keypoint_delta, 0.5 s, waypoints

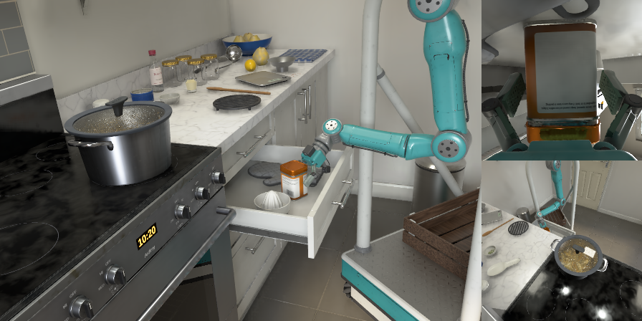R 138 709 1421, -67 57 -47, 58 0 -82, 91. Camera 1385, -3 40 92, 100 8 0

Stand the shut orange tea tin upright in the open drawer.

R501488499497501504503501496
